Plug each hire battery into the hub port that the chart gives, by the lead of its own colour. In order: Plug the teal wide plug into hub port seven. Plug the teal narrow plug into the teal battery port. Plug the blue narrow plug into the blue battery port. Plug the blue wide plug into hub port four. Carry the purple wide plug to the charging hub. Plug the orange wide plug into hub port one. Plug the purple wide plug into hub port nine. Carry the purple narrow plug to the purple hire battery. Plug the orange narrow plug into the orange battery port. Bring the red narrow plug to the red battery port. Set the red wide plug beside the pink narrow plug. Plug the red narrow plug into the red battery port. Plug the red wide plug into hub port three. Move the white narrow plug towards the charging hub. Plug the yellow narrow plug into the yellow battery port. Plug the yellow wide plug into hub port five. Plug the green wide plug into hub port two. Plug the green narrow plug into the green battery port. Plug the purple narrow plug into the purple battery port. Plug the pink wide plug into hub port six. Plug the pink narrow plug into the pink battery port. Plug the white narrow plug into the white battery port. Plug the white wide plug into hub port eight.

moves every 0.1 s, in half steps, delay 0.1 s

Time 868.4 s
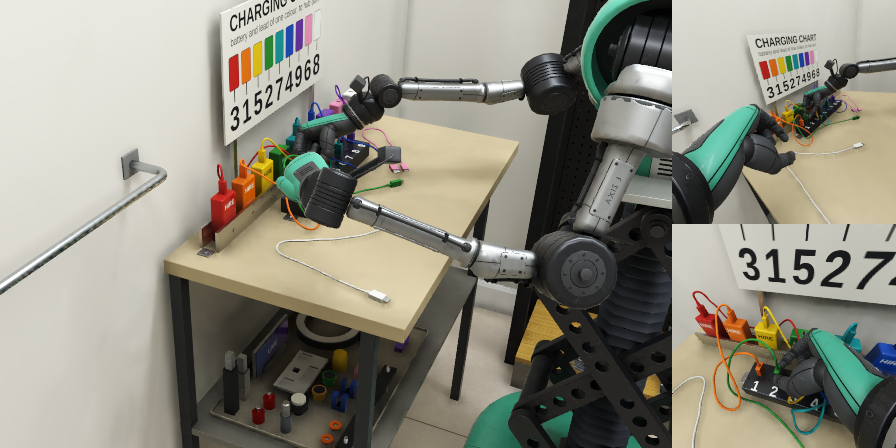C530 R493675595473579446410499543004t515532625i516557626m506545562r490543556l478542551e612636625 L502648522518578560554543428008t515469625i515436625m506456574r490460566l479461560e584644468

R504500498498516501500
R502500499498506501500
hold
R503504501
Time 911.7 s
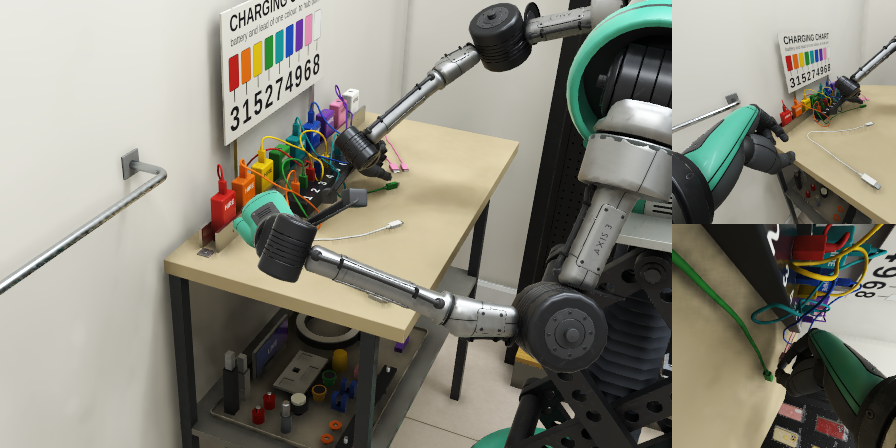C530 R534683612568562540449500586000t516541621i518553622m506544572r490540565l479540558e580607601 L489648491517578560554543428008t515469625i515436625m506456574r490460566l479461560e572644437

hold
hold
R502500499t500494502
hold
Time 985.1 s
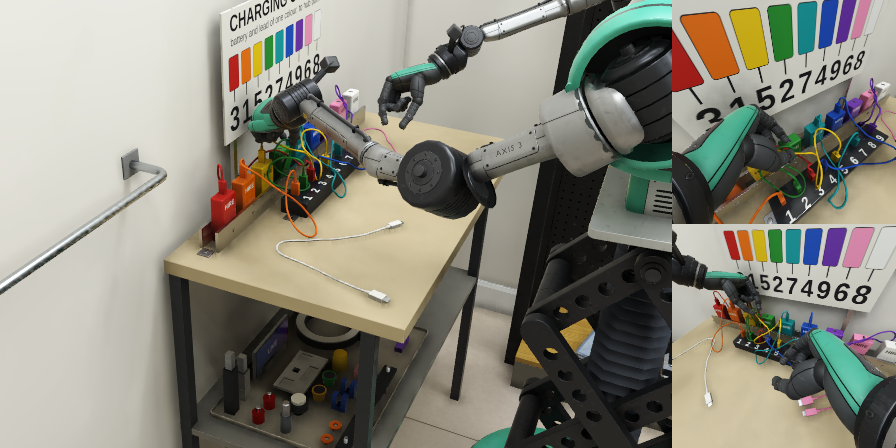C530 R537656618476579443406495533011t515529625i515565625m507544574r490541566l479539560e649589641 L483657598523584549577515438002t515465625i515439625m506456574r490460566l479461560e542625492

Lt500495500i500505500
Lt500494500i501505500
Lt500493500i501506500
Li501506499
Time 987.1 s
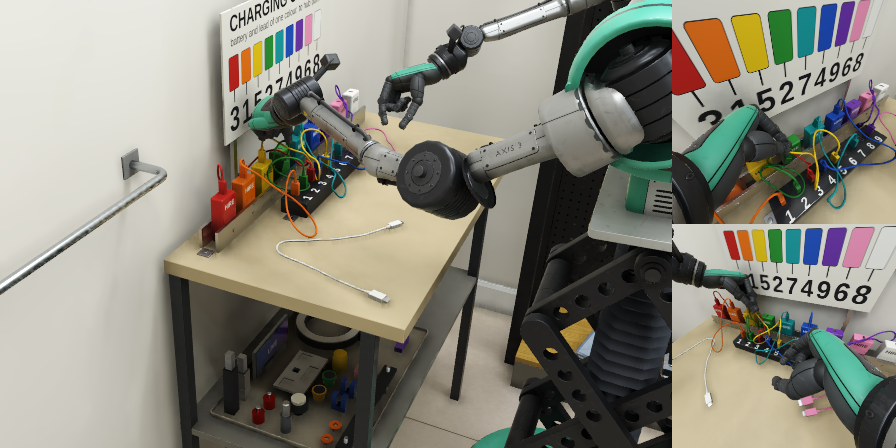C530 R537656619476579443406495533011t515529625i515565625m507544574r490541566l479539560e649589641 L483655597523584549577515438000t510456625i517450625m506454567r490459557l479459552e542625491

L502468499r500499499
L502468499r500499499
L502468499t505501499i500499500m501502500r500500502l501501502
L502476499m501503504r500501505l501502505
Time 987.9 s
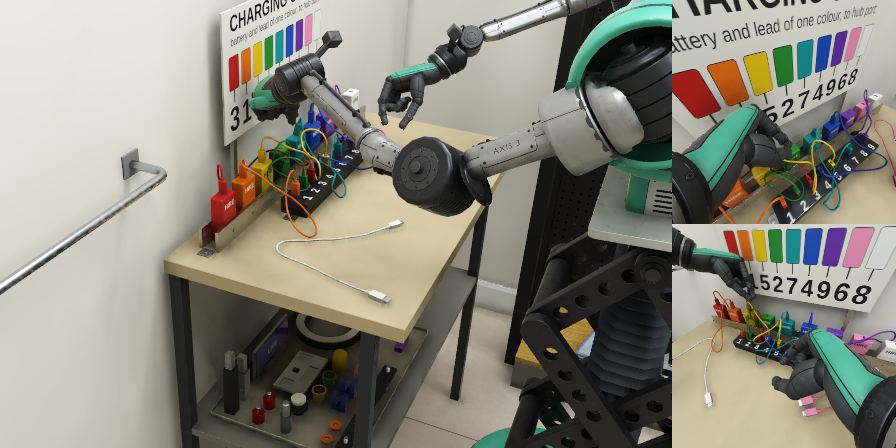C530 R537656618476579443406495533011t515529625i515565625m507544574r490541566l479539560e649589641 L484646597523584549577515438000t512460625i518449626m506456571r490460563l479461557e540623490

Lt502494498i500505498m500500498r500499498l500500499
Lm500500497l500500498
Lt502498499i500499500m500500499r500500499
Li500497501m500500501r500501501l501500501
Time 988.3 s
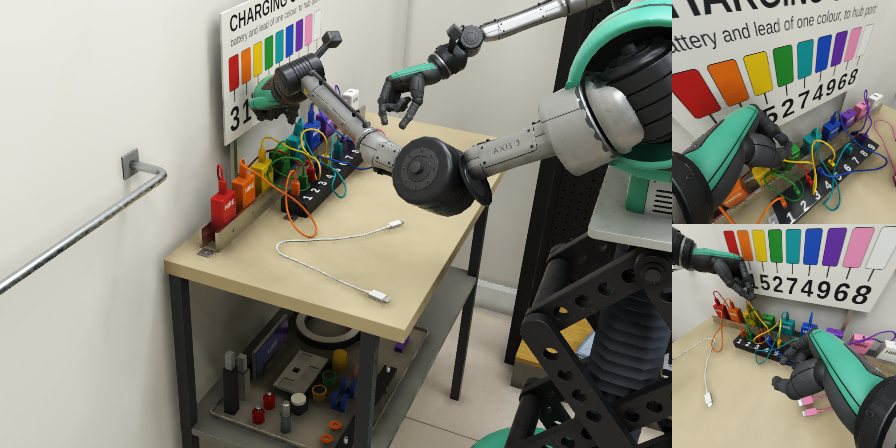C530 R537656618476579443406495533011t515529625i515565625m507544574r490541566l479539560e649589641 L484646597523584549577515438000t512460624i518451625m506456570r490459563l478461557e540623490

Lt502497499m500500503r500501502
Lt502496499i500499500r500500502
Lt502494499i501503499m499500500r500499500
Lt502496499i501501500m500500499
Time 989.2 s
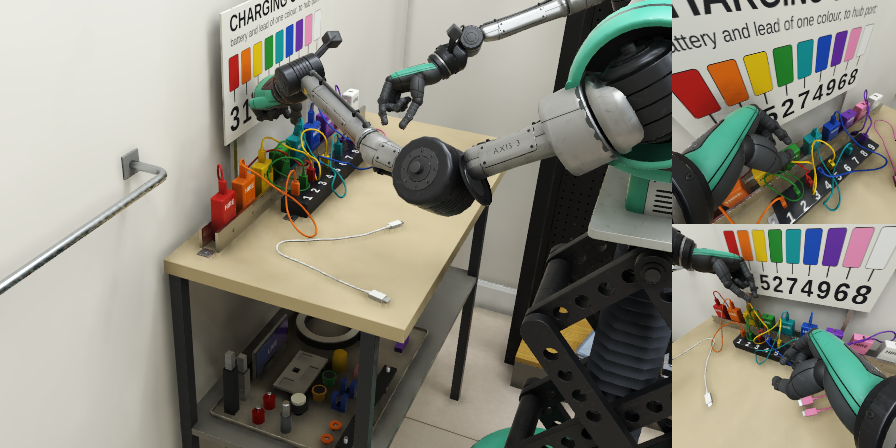C530 R537656619476579443406495533011t515529625i515565625m507544574r490541566l479539560e649589641 L484646597523584549577515438004t514468624i518440627m506457574r490460565l479461559e540623490

hold
Lt501500500
Li499500500
hold
Lt500499500
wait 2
L497510497
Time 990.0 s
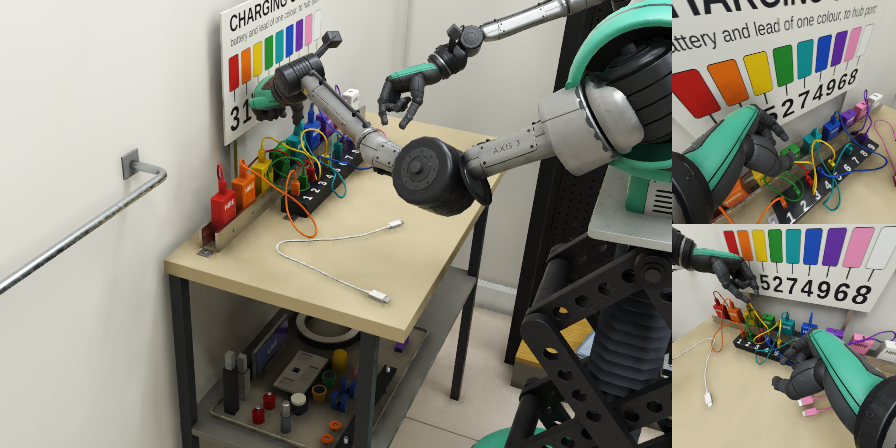C530 R537656618476579443406495533011t515529625i515565625m507544574r490541566l479539560e649589641 L484646597523584549577515438010t515471624i515435626m506456574r490460566l479461559e540623491

L495522493498500501500
L495532493497500503500
L495536493497498503500
L497534497
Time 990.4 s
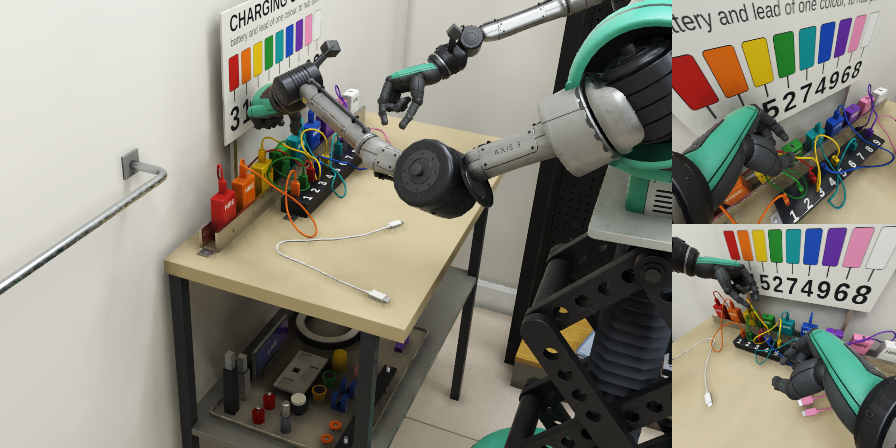C530 R537656618476579443406495533011t515529625i515565625m507544574r490541566l479539560e649589641 L483651596522585548577515438009t515470624i515435626m506456574r490460566l479461559e541624490

L500528500498500501500
L502520504
L502514505
hold
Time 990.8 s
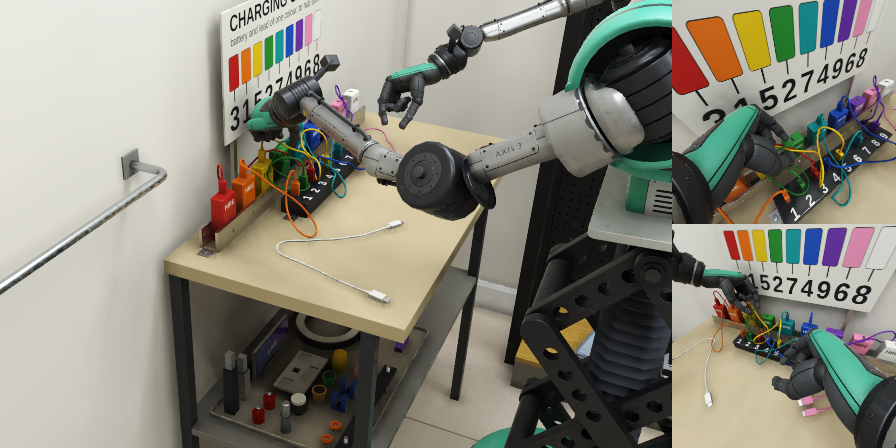C530 R537656618476579443406495533011t515529625i515565625m507544574r490541566l479539560e649589641 L483656596522586547577514438009t515470624i515435626m506456574r490460566l479461559e542625491

hold
hold
Li500501500
hold
Lr499501500
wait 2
L503504503
L504508505
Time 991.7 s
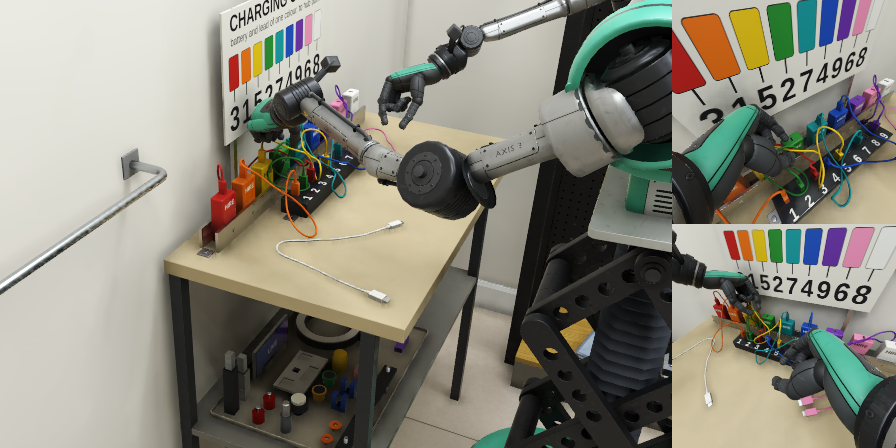C530 R537656618477579443406495533011t515529625i515565625m507544574r490541566l479539560e649589641 L483657597521586547577515438009t515471624i515436626m506456574r489460566l479461559e542625491

L504506505
Lr501499501
hold
hold
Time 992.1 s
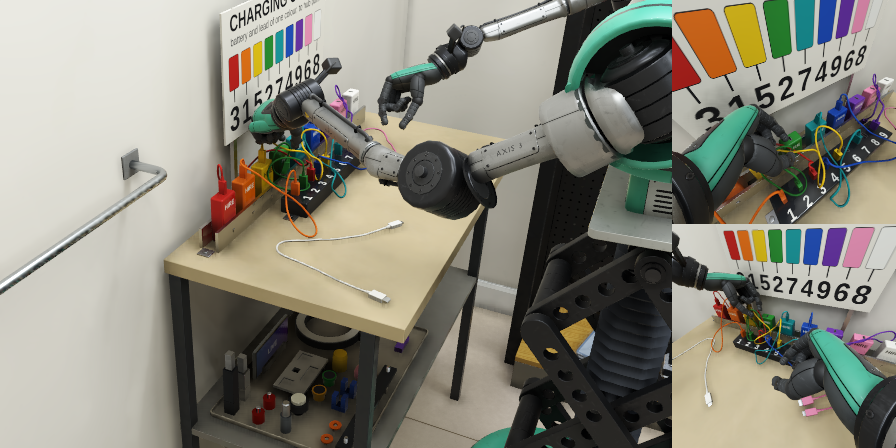C530 R537656618476579443406495533011t515529625i515565625m507544574r490541566l479539560e649589641 L483658597521586547577515438009t515471624i515436626m506456574r490460566l479461559e543625492

Lt500496500i500506500
Lr500500499
Li500506500
Lt500497501i501506500
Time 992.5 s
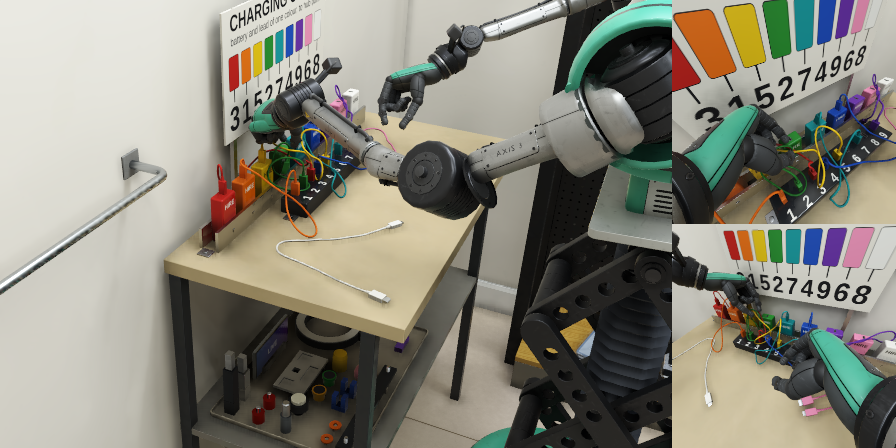C530 R537656618476579443406495533011t515529625i515565625m507544574r490541566l479539560e649589641 L483658597521586547577515438006t515469624i515439626m506456574r490459567l479461559e543625492

Lt500497501i501506500
Lt500496500i501506499
Lt500494500i501506499
Lt500494500i501505499
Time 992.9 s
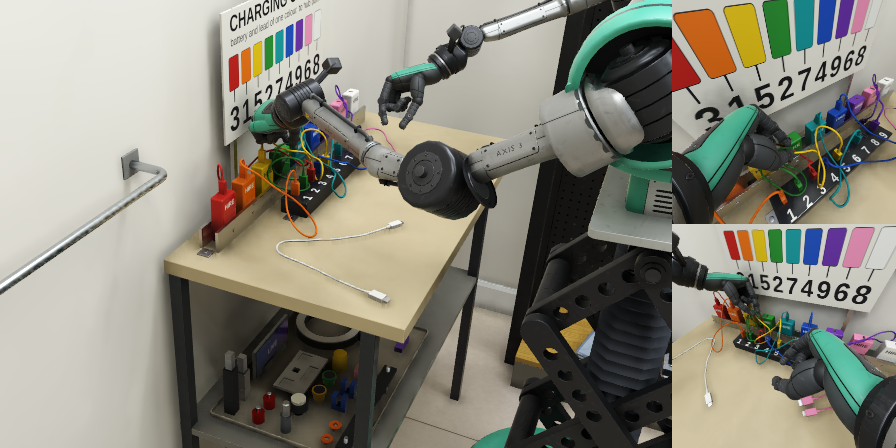C530 R537656618476579443406495533011t515529625i515565625m507544574r490541566l479539560e649589641 L483658597521586547577515438000t515464625i517447626m506456574r490460566l479461559e543625492

Lt500494500
Lt500492499i500504499
hold
Lt501495498i500503499
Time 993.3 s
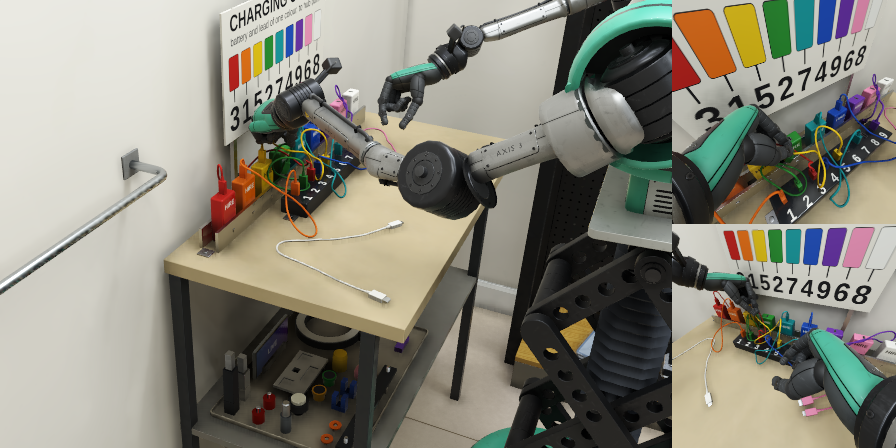C530 R537656618476579443406495533011t515529625i515565625m507544574r490541566l479539560e649589641 L483658597521586547577515438000t514460625i517450625m506456574r490460566l479461559e543625492

Lt501492497i501508498m500500499r500500499l500500499
Lt502488495i502512495m500500497r500500497l500500497
Ll501500497
Li502511496m500500497r500500497
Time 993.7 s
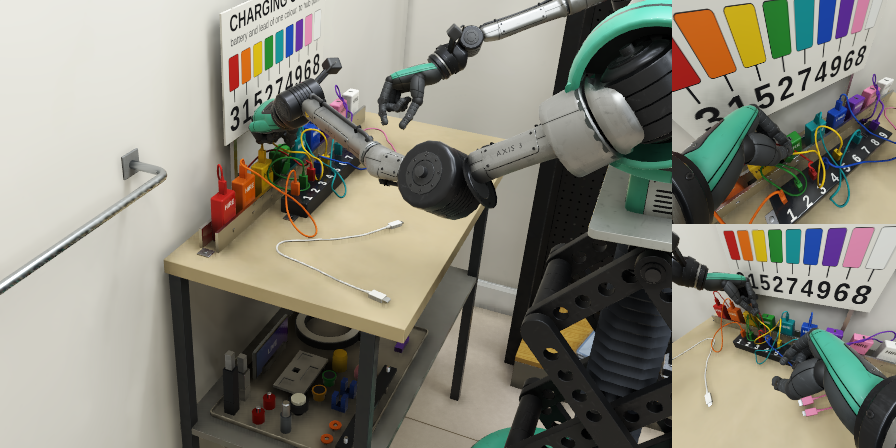C530 R537656618476579443406495533011t515529625i515565625m507544574r490541566l479539560e649589641 L483658597521586547577515438000t514459625i517450625m506456573r490459565l479461558e543625492

Lm500500497r499500497l501499498
Lm500500497l500500498
Lm500500497r500500497l500500498
Lm500500497l500500498
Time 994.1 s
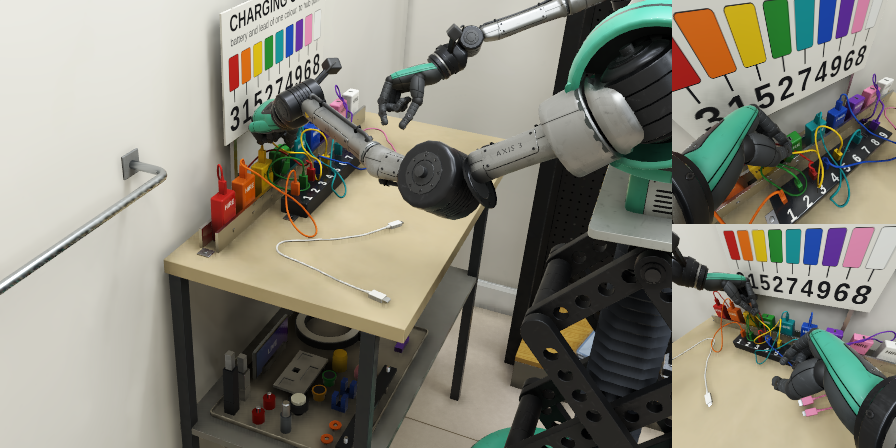C530 R537656618476579443406495533011t515529625i515565625m507544574r490541566l479539560e649589641 L483658597521586547577514438000t513459625i517450625m506456569r490459561l479460555e543625492

Lm500500497r500499497l500499498
Lm500500497l500499498
Lm500500497r500499498l500499498
L500496500m500499498r500499498
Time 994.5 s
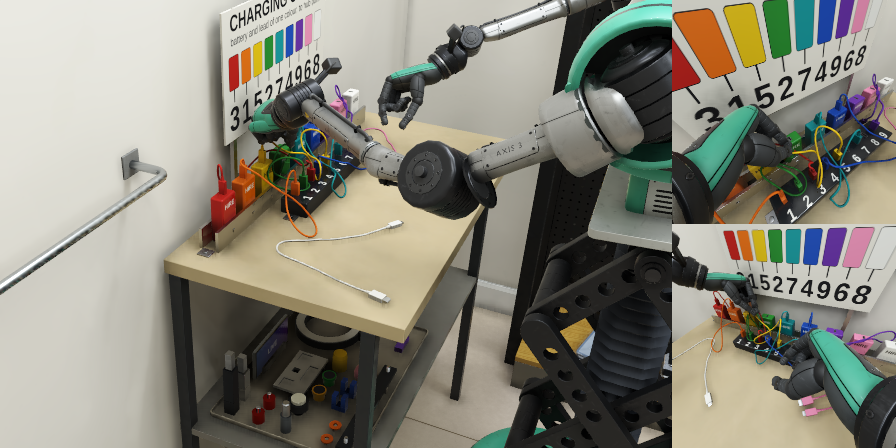C530 R537656618476579443406495533011t515529625i515565625m507544574r490541566l479539560e649589641 L483658597522586547577514438000t513459625i517450625m506456565r490459558l479459553e543625492

L500492500l500499499
L500486500i502511496m500499499r499499499
L499484498
L499482498r500499499
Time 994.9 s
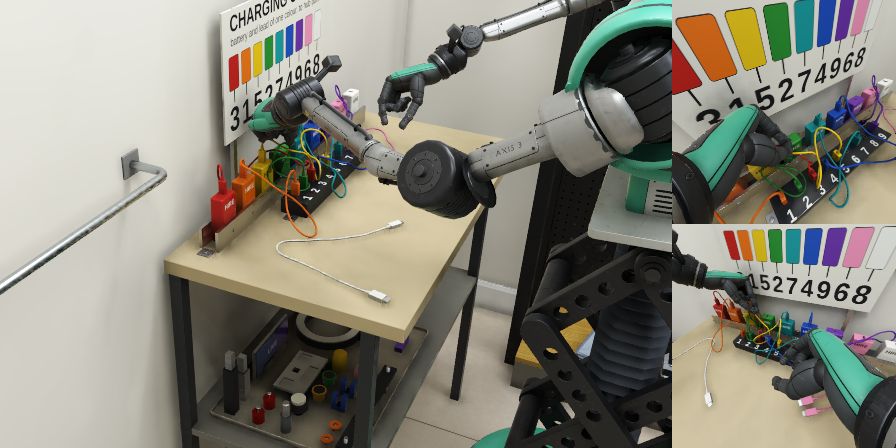C530 R537656619477579443406495533011t515529625i515565625m507544574r490541566l479539560e649589641 L483657598522586547577514438000t513459625i517450625m506455563r490458556l478458551e542625492

L500482500
L501484502
Lt502496499i499500500m500500501r500500501l501501501
Lm500501505r500502504l501502504
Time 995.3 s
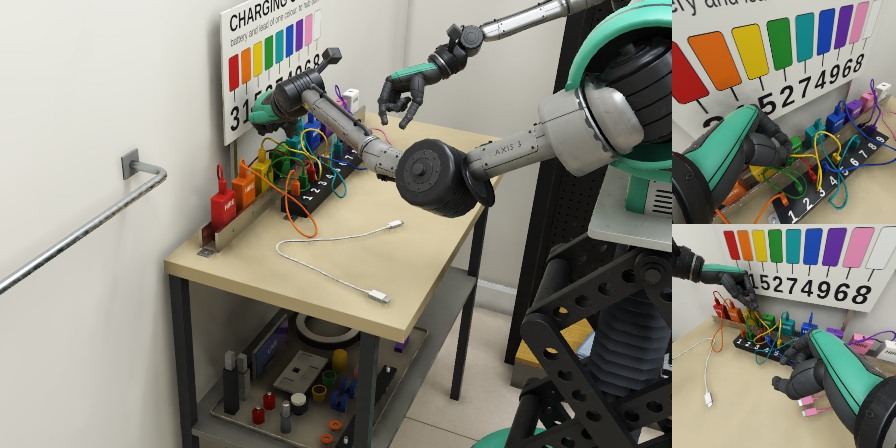C530 R537656618476579443406495533011t515529625i515565625m507544574r490541566l479539560e649589641 L483653597521586547577515438000t513459625i518451625m506455563r490457556l478458551e542624492

Li499501499m500501507r500502506l501502505
Lt501493498i500505498m500501506
Lt502493498m500500502
Lr499500500
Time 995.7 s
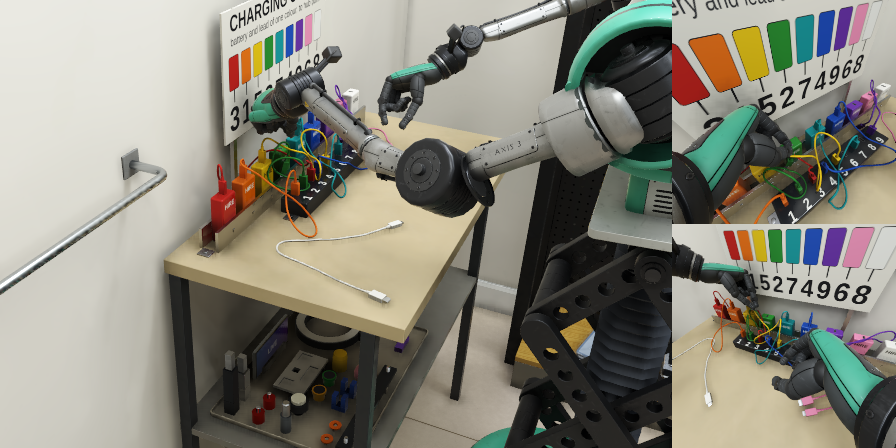C530 R537656618477579443406495533011t515529625i515565625m507544574r490541566l479539560e649589641 L483653598521586547577515438000t514459625i517448625m506456569r490459561l479460556e542624492

Lt502494498m500500499r500500499l500500499
hold
L502498499495498504500t502496498i501503499
L502494499489498509500t501503499i500497500m500500502r500500502l501500502
L502492499483498516500t501510500i499490501m500500505r500501503l500500502
L503490501480496520500t501512500i499488500m500500505r500502503
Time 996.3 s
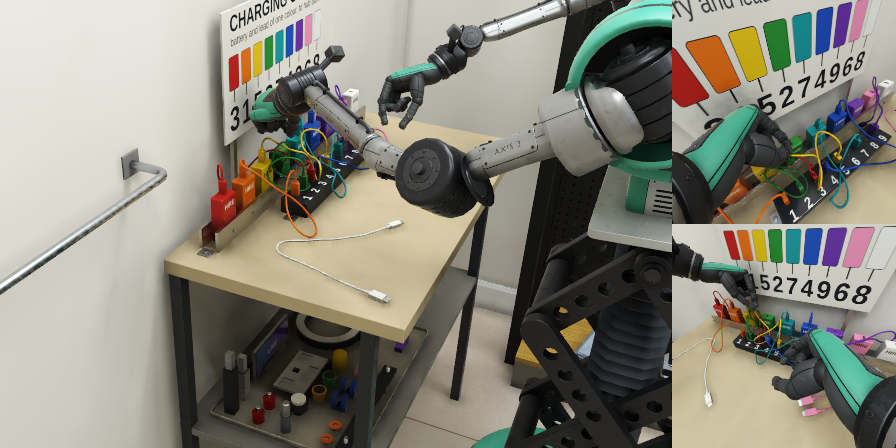C530 R537656618477579443406495533011t515529625i515565625m507544574r490541566l479539560e649589641 L483653597519588544577514438000t514460624i517448626m506456569r490459561l479460556e542624492

L503490501478494520500i499491500r500501503l500500502
L503490503476496521500t500504500e491482510
L503498503478496519500i499498500
L501508502482496514500r500499501l500500501
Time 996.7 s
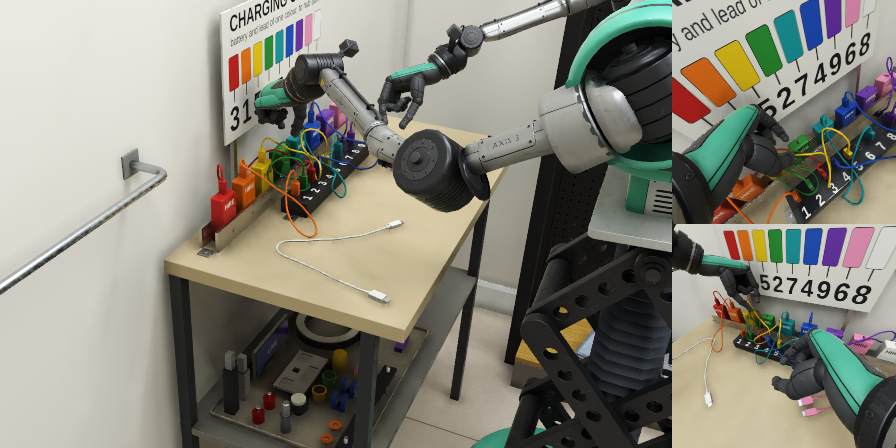C530 R537656618476579443406495533011t515529625i515565625m507544574r490541566l479539560e649589641 L483651597504595530577516438009t515471624i516436626m506456574r490460565l478461558e540621493

L501512502489498509500t500499500
hold
R500498500
hold
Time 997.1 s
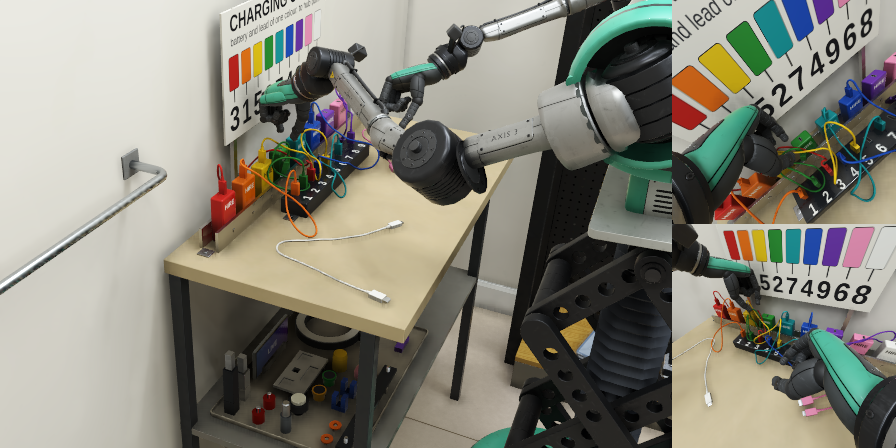C530 R537656619477579443406495533011t515529625i515565625m507544574r490541566l479539560e649589641 L483653597496598521577516438009t515470624i515436626m506456574r490460566l478461559e540620495

hold
L502508499
L502516499
L500518500
L500516500
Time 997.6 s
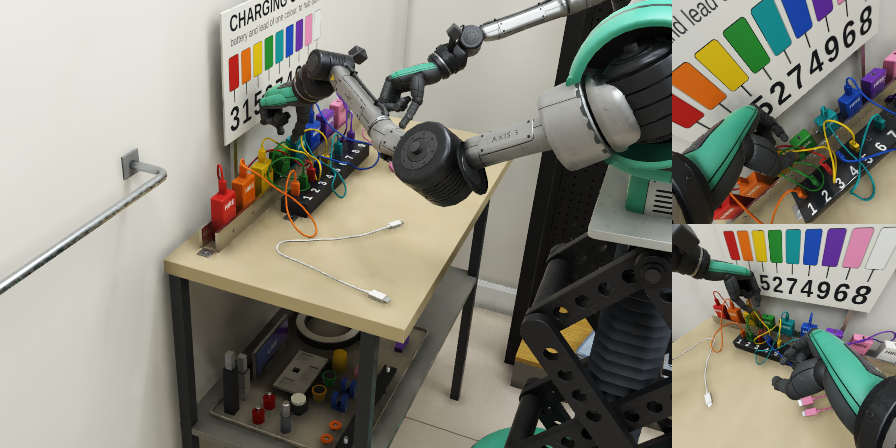C530 R537655619476579443406495533011t515529625i515565625m507544574r490541566l479539560e649589641 L483655597496598521577516438009t515470624i515436626m506456574r490460566l478461559e541621495

L500510500
hold
hold
hold
hold
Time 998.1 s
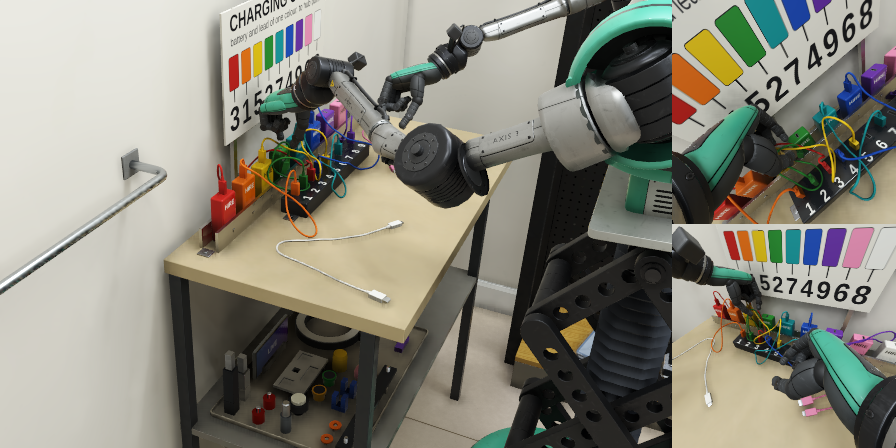C530 R537655619476579443406495533011t515529625i515565625m507544574r490541566l479539560e649589641 L483657597496598521577516438009t515470624i515436626m506456574r490460566l478461559e541621495

L498502501
L498504501
L498504501
hold
hold
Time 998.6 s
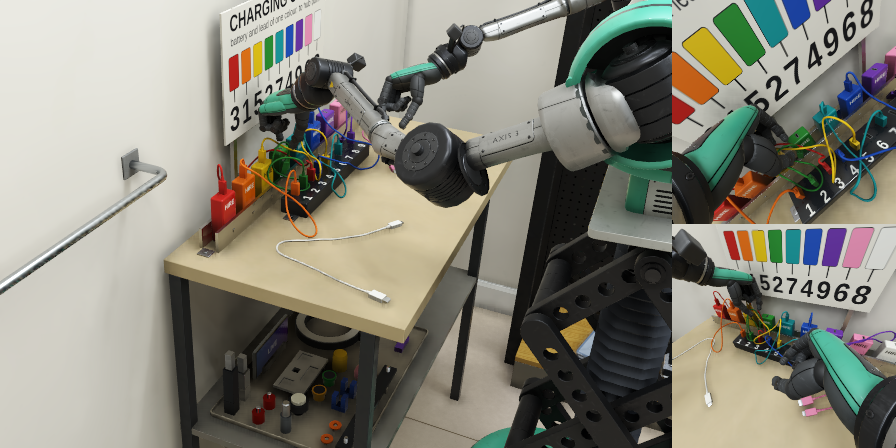C530 R537655619476579443406495533011t515529625i515565625m507544574r490541566l479539560e649589641 L483658597496598521577516438009t515470624i515436626m506456574r490460566l478461559e541621496

hold
Lt500496500i500505500
hold
Li500505500
Lt500497500i500505500
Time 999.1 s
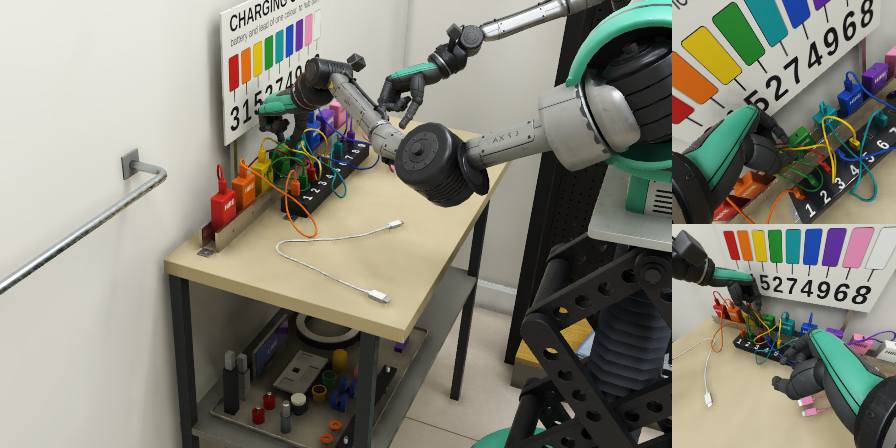C530 R537655619476579443406495533011t515529625i515565625m507544574r490541566l479539560e649589641 L483658597496598521577516438003t515467624i515440626m506456574r490460566l478461559e541621496

Lt500497500i501505500
Lt500497500i501505500
Lt500496500i501506499
Li501505499
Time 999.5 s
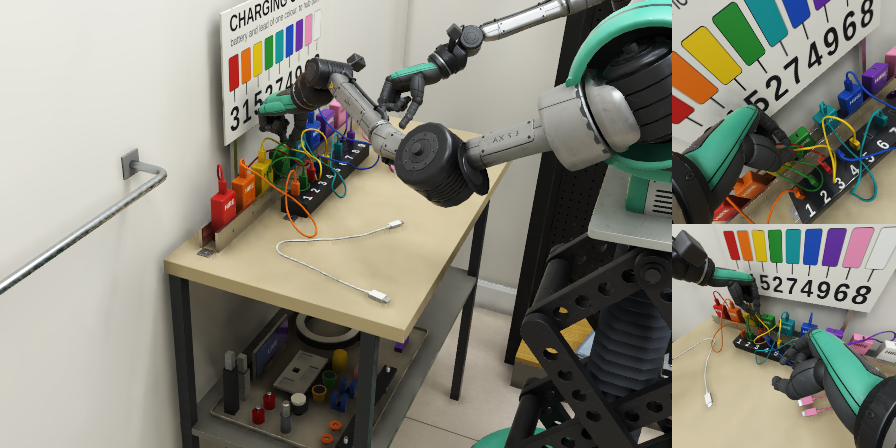C530 R537655619476579443406495533011t515529625i515565625m507544574r490541566l479539560e649589641 L483658597496598521577516438000t515463624i516445626m506456574r490460566l478461559e541621496

Lt500496500i501505499
Lt500496500
Lt500495500i501505499
Lt500493500
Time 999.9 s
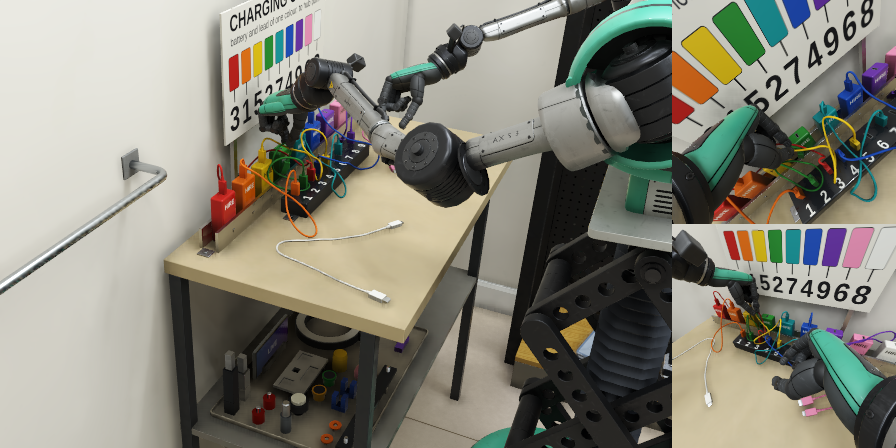C530 R537655619476579443406495533011t515529625i515565625m507544574r490541566l479539560e649589641 L483658597496598521577516438000t515462625i517448626m506456574r490460566l478461559e541621496

Lt500492499i500505498
Lt500495498i500504499
Lt501490496i501509497m500500499r500500498l501500499
Lt502484495i502513495m500500497r500500497l501500497
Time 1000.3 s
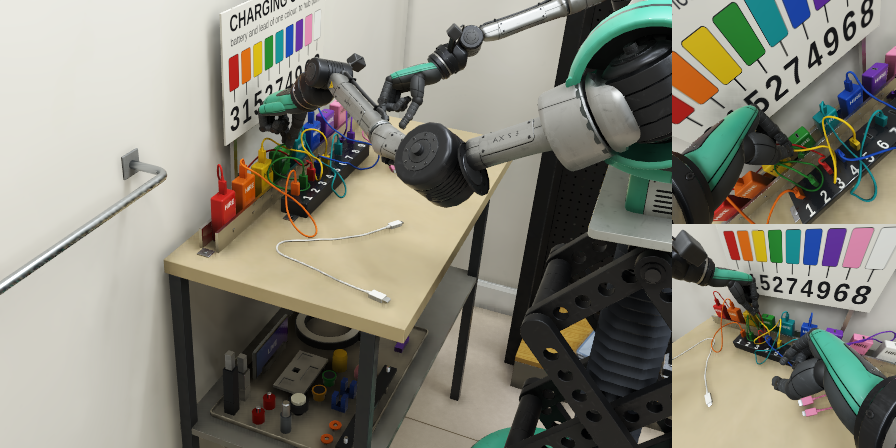C530 R537655619476579443406495533011t515529625i515565625m507544574r490541566l479539560e649589641 L483658597496598521577516438000t514461626i517450625m506456574r490460566l478461559e541621496

L500496500t501482495i502514495
L500492500t502482495m500500497r500500497l501500497
L500488500m500500497r500500497
L500486500m500500497r500500497l500500498
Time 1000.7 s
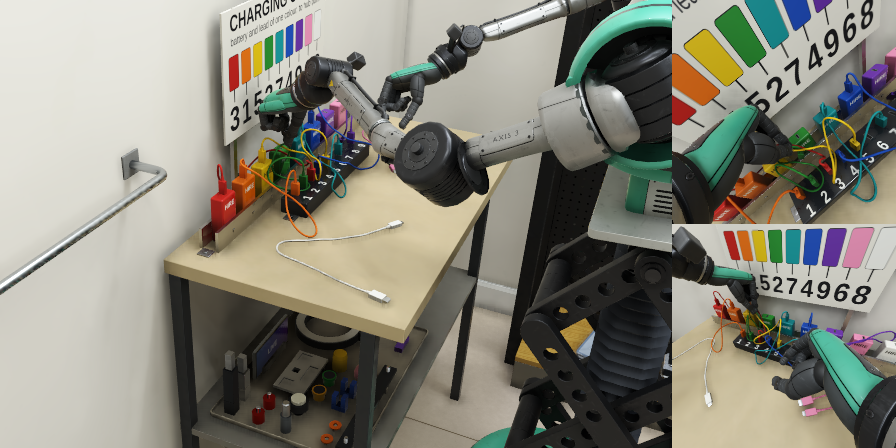C530 R537655619476579443406495533011t515529625i515565625m507544574r490541566l479539560e649589641 L483657597496598521577516438000t513460626i517452624m506456571r490460562l479461556e541621496

L500482500m500500497r500500497l500500498
L500480500m500500497r500500497l500500498
L502484499m500500497l500499498
Lt503496499i500497501m500500497r499499498
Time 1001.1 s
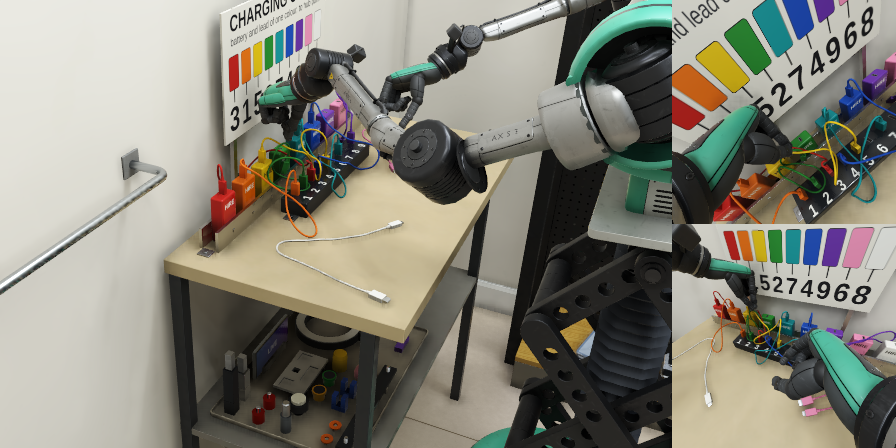C530 R537655619476579443406495533011t515529625i515565625m507544574r490541566l479539560e649589641 L483653597496598521577516438000t512460626i517452624m506456567r491460559l479460553e541620496

L500498500m500500502r499499502l500500502
Lm500500505r500500504l500501504
Lm500500507r500500506l500501505
Lt502497499m500500505l500501504
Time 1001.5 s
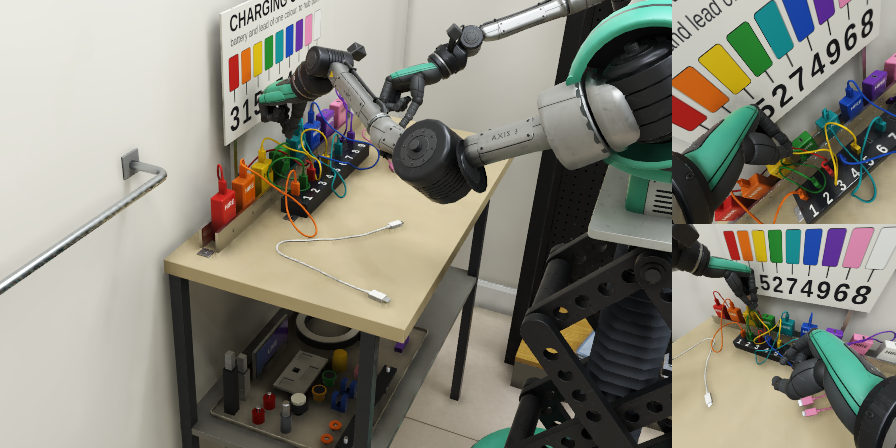C530 R537655619477579443406495533011t515529625i515565625m507544574r490541566l479539560e649589641 L483653597496598521577516438000t513460626i517450625m506456569r490460561l478460555e541620496

Lm500500503r500500503
Lm500500502
Lt502496499l501500501
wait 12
Lt502496499
hold
hold
Lt501496498
hold
Li500501499
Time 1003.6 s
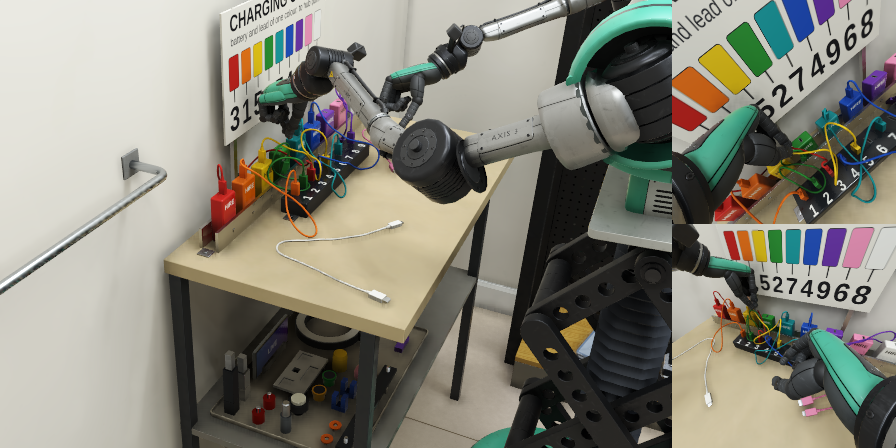C530 R537655619476579443406495533011t515529625i515565625m507544574r490541566l479539560e649589641 L483653598496598521577516438000t513460625i517449625m506456574r490460565l479461559e541620496

Lt502495498m500500499r500500499l500500499
Lt502496499i500499500
Lt502496499
Lr500500501
Lm500500501l500500501
hold
Li500497501
Lt501496499
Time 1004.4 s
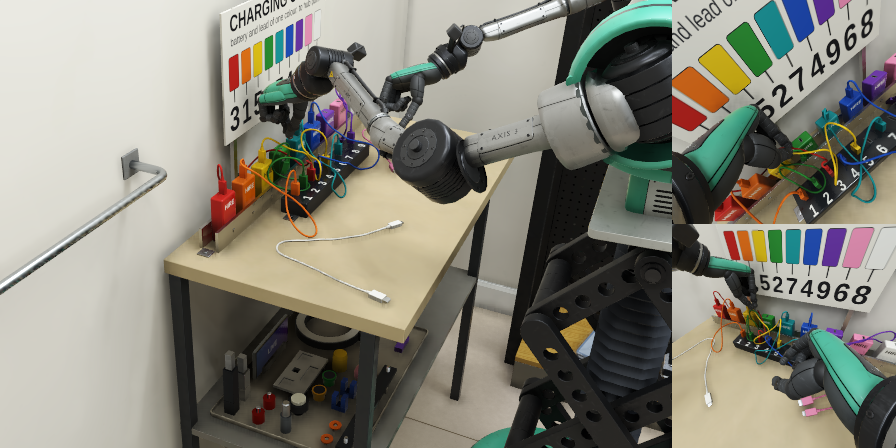C530 R537655619476579443406495533011t515529625i515565625m507544574r490541566l479539560e649589641 L483653598496598521577516438000t513462625i518451625m506456573r490460565l479461559e541620496

hold
Lt501494498i500502499m500500499r500500499l500500499
Lt502493498i501503499m500500497r500500498l501500498
Lt501496498i500501499m500500498
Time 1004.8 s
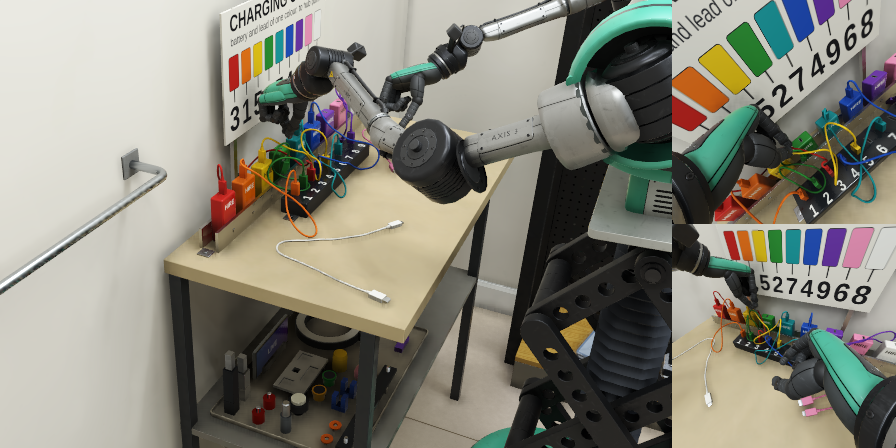C530 R537655619476579443406495533011t515529625i515565625m507544574r490541566l479539560e649589641 L483653598496598521577516438000t513461625i518449626m506456574r490460566l478461559e541620496

Lt501502500i499493501m500500501r499500500l501500500
Lt502509500i499486501r500500502l500500502
Lt501510500i498482502m500500502
Lt501508500i499489499
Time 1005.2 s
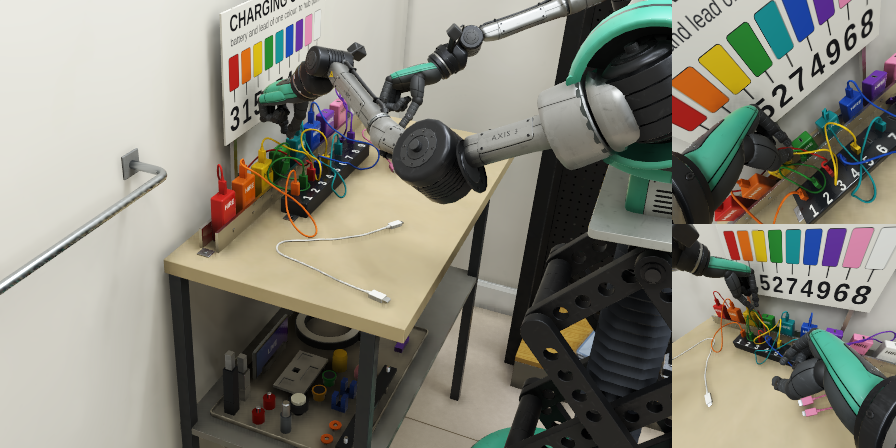C530 R537655619476579443406495533011t515529625i515565625m507544574r490541566l479539560e649589641 L483653598496598521577516438001t514466624i517443627m506456573r490460565l479461559e541620496

Lt500503500i499496499m500500501
Li499500499
hold
Lt500499500i499500500
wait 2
L503510501497498503500
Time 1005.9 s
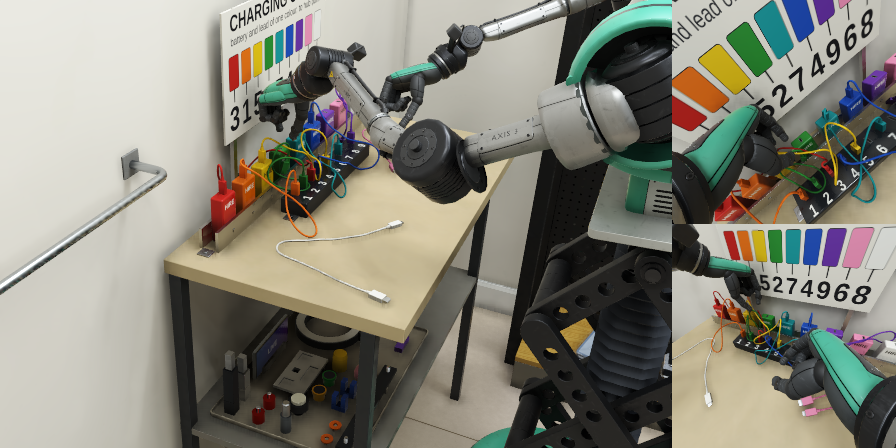C530 R537655619476579443406495533011t515529625i515565625m507544574r490541566l479539560e649589641 L483653598496598521577516438009t514470624i515436626m506456574r490460566l479461559e541620496

L504518505495498504500
L504522505495500502500
L501522502
L500520500
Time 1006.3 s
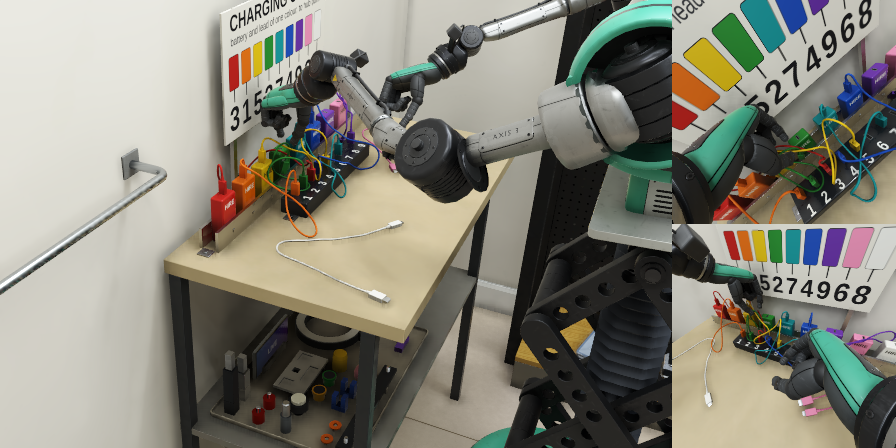C530 R537655619476579443406495533011t515529625i515565625m507544574r490541566l479539560e649589641 L483657598494598518577516438009t514470624i515436626m506456574r490460566l479461559e541620497

L502516499
L502510499
L500504500
hold
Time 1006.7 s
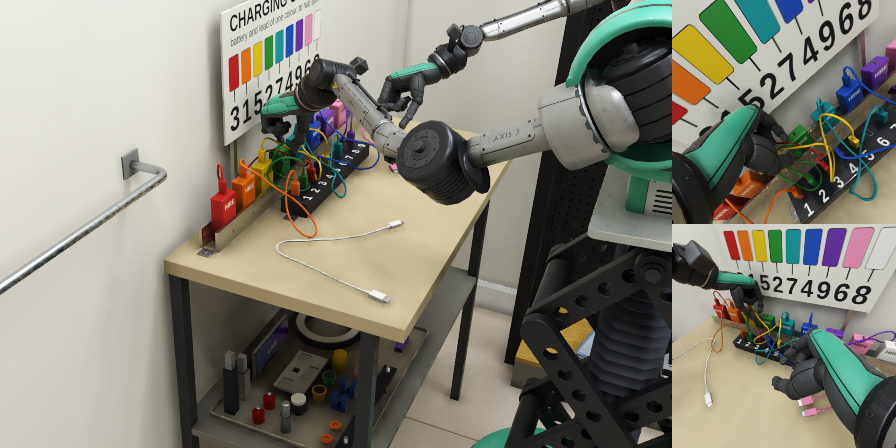C530 R537655619477579443406495533011t515529625i515565625m507544574r490541566l479539560e649589641 L483660598494598518577516438009t514470624i515436626m506456574r490460566l479461559e542621497

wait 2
Lt500495500i500504500
hold
Lt500495500i500504500
Lt501495500i501504500
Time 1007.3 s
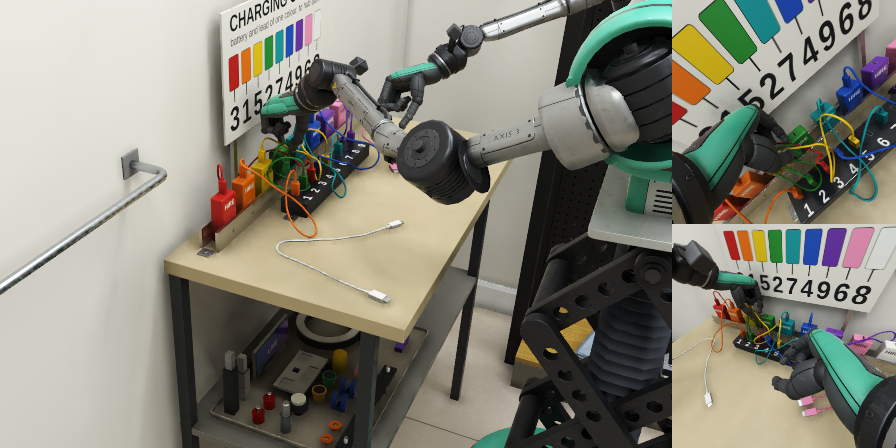C530 R537655619476579443406495533011t515529625i515565625m507544574r490541566l479539560e649589641 L483660598494598518577516438004t515466624i515438626m506456574r490460566l479461559e542621497

Lt500496500i500504500
Lt500496500i500504500
Lt500496500i501505500
Lt500495500i501505500
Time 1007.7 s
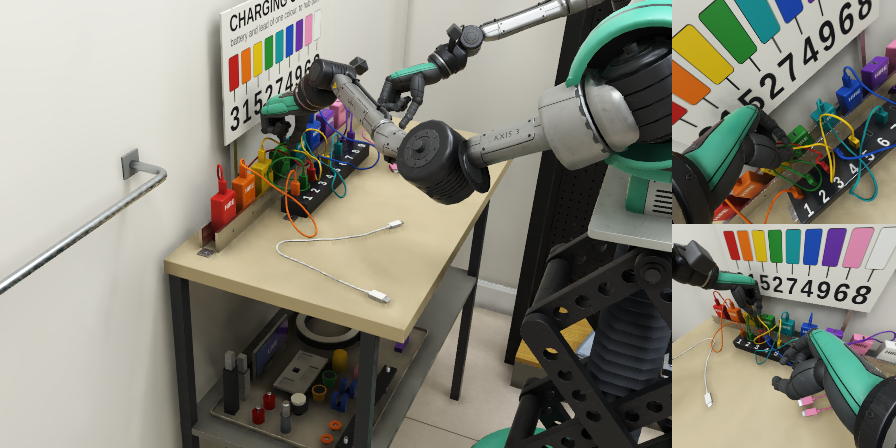C530 R537655619476579443406495533011t515529625i515565625m507544574r490541566l479539560e649589641 L483660598494598518577516438000t515461625i516443626m506456574r490460566l479461559e542621497

Lt500494500i501506499
Lt500493499i501507498
Lt500493499i501508498
Lt500494498
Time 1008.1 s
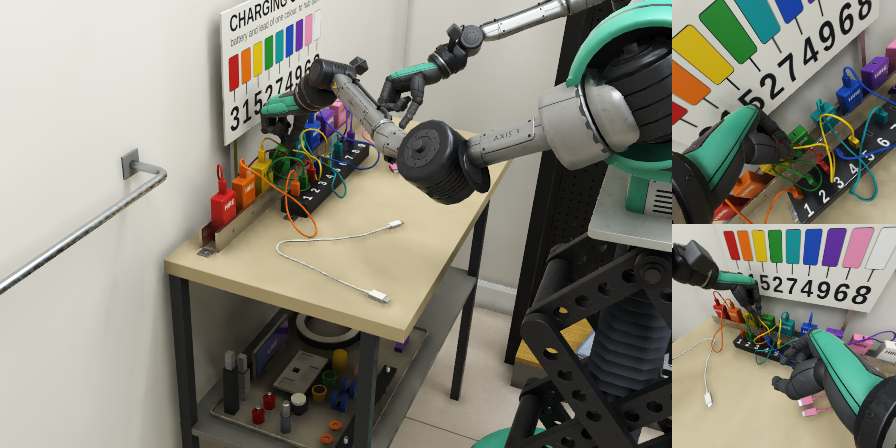C530 R537655619476579443406495533011t515529625i515565625m507544574r490541566l479539560e649589641 L483660598494598518577516438000t515459626i516444627m506456574r490460566l479461559e542621497

Lt501490496i502513496m500500497r500500498l500499498
Lt502485494i503517494r500500497l501500497
L500498500t501484494m500500497l501500497
L500492500m500500497r500500497l501499497
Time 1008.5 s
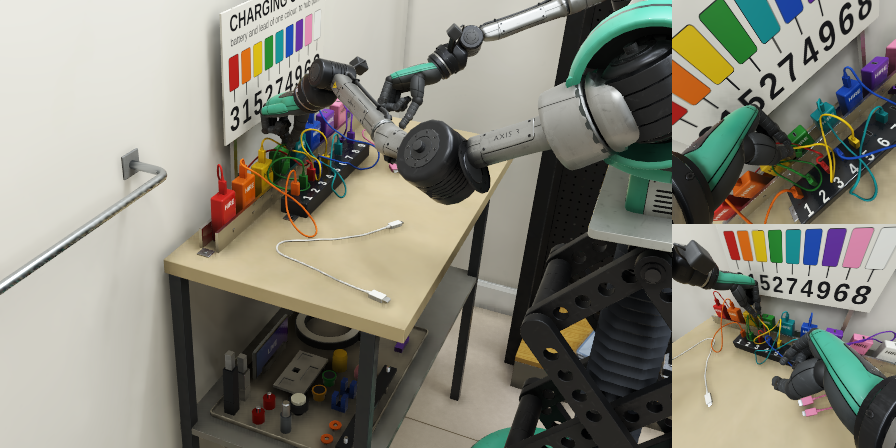C530 R537655619476579443406495533011t515529625i515565625m507544574r490541566l479539560e649589641 L483660598494598518577516438000t516460625i517446626m506456572r490460564l479461557e542621497

L500486500m500500497r500500497l501500498
L500484500m500500497r500500497l500500498
L501482497m500500497r500500497l500500498
L501482497m500500497l500500498
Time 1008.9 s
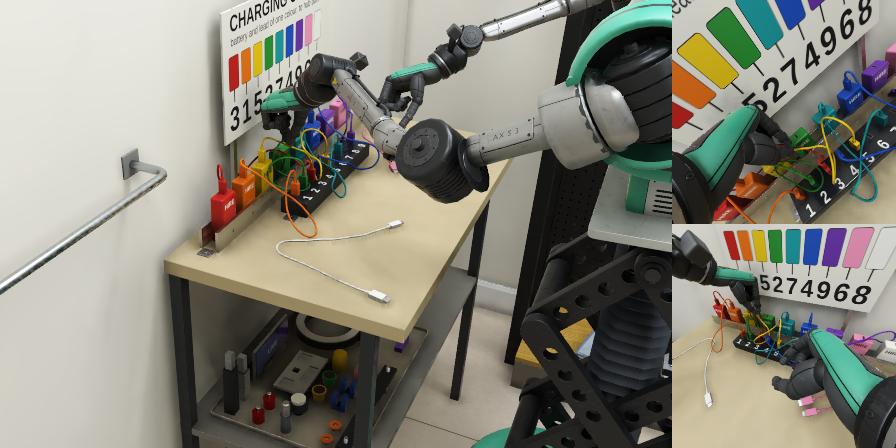C530 R537655619476579443406495533011t515529625i515565625m507544574r490541566l479539560e649589641 L483657598494598518577516438000t516460625i518446626m506456568r490460560l479461554e542620497

L500484500m500500497r500499497l500499498
Lm500500497
Lm500499498l500499499
Lm500499498r499499499l500499499
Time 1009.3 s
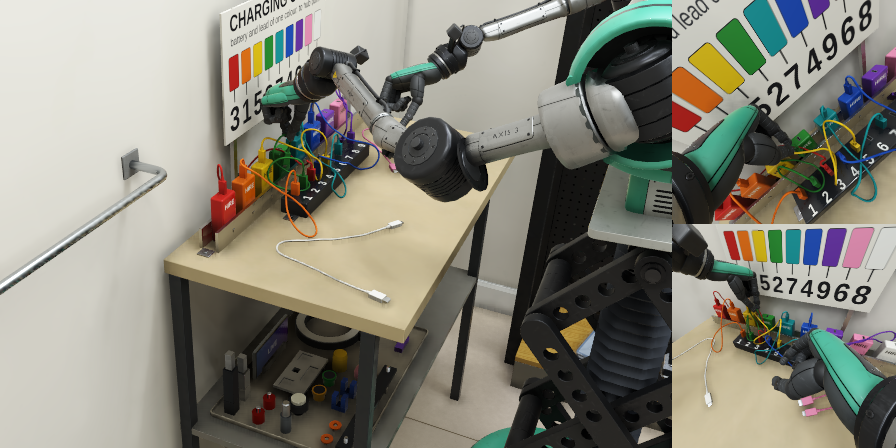C530 R537655619476579443406495533011t515529625i515565625m507544574r490541566l479539560e649589641 L483655598495598518577516438000t516460625i518446626m506456564r491459557l479460552e541620497

hold
Lr499499499l500499499
Lr500498499
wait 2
L500492500
L500486500
L502480499
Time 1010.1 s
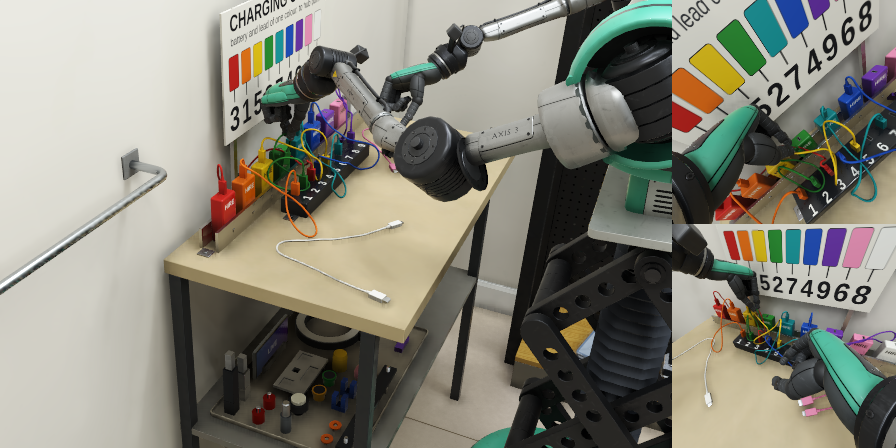C530 R537655619477579443406495533011t515529625i515565625m507544574r490541566l479539560e649589641 L483654598495598518577516438000t516460625i518446626m506455563r490457556l478458551e541620497

L501478497
L502478499
L500478500
L500478500
